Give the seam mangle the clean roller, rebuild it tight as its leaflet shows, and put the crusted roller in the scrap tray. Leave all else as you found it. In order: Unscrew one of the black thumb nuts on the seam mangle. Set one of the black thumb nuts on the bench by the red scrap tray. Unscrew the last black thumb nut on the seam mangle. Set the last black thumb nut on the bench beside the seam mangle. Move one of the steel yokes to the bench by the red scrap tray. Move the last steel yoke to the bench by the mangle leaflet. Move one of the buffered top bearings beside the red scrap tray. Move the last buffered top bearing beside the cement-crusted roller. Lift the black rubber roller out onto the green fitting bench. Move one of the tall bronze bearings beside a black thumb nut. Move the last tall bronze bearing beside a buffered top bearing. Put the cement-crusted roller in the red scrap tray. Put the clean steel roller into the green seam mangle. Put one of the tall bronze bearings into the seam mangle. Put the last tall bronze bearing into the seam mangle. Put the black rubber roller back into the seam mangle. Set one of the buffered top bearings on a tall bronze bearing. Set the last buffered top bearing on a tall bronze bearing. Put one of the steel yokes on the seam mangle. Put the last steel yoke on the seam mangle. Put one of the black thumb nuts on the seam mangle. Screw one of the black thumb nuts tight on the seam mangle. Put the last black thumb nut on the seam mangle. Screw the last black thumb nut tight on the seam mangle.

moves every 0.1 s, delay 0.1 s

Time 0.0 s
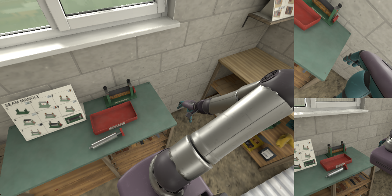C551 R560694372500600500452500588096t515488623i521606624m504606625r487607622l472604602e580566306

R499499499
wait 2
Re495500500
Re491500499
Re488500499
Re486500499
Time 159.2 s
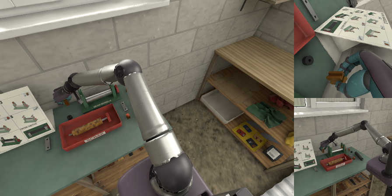C551 R377674385474588540413497450015t515532624i524563625m507562625r490541557l479541552e486589349

R541453522r500501499
R539460520500501500500
R532476516
R524495511
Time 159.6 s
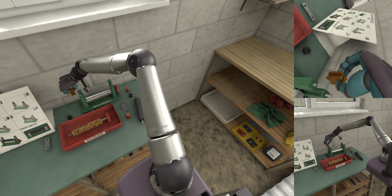C551 R390658392474588540413497450015t515532624i524563625m507562625r490542556l478542551e498579349

R514511506
R508519503
R503517501
hold
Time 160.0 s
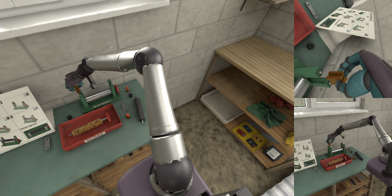C551 R396659395474588540413497451015t515532624i524563625m507562625r490542556l478542551e503579350

R501503499
hold
hold
hold
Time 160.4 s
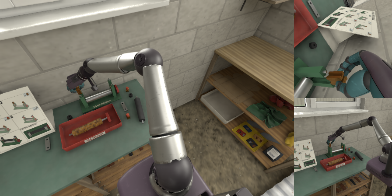C551 R396662395474588540413497451015t515532624i524563625m507562625r490542556l478542551e502581351

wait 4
R501500499499497499500
R501501499499495499500
R500504499499495499500
R500506499
R501508499
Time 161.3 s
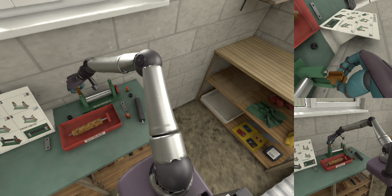C551 R396663395474589538415497447015t515532624i524563625m507562625r490542556l478542551e502583352

R501510498
R501513499
R501517499
R501525499
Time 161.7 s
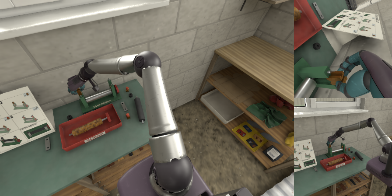C551 R395666395474589537416498446015t515532624i524563625m507562625r490542556l478542551e502585353

R501531499
R501533499
R501530499
R501523499
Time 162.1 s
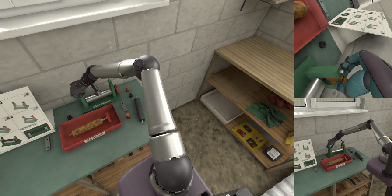C551 R395676395474589537416498446015t515532624i524563625m507562625r490542556l478542551e501591355

R502516499
R502509499
hold
hold
